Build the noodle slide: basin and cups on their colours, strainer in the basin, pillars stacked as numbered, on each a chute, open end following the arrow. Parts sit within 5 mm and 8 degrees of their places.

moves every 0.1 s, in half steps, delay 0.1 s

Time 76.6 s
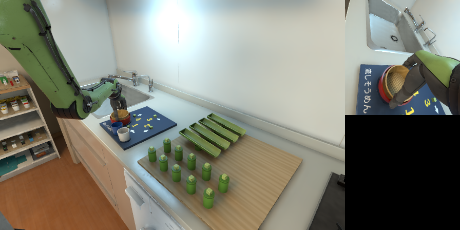C529 R424616472504600501493500600096t515488623i520599626m504598625r488595622e424556375

R500472500t500498499
R500466500t500500501i500505498m500509499r500508500
R500470500i500505498r500510499
R500482500r500509499
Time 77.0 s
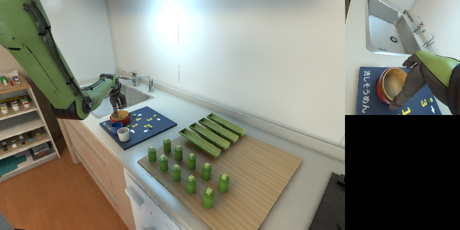C529 R425610472503600500493500600096t515485622i521604625m504605625r488602622e424556375

hold
hold
R519494482501508501500t500505502i500497502m500496501r500495501
R540488461503518503500t500512502i500489502m500488501r500487501
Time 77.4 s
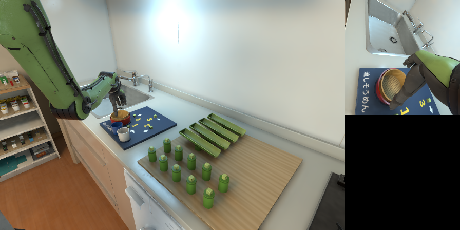C529 R425609472503600500493500600096t515486623i521607623m504608624r488609621e424556375

R562486438501526504500t500512502m500488501
R574484427501528504500t500513500i500490500m500488500r500489500
R579486421503530503500t500508500i501489500m500488500r500489500
R581488420503532503500i501488500m500488500r500489500
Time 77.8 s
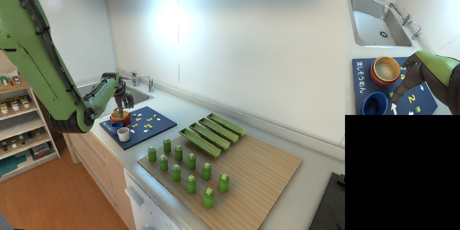C529 R438606459501600502512498599080t515500624i520594625m504594625r488594622e430560363

R581490420501532501500i500488500m500488500r500489500
R582492421501532501500t500502498i500496500m500495500r500495500
R582494421501532501500t500508499i500495500m500495500r500495500
R582494421499532501500t500507500i500499500m499500500r500497500
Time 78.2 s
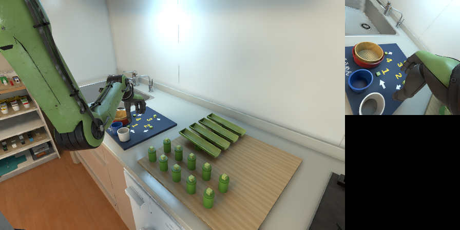C529 R454604442500600504534497594063t515505624i521582625m504582625r488583622e442561346

R582494421499534501500t500503500i500496500m500497500
R582496421499534501500t500503500i500498500m500498500
R582498421499536501500m500499500
R582498421499538501500t500508500i500497500m500498500
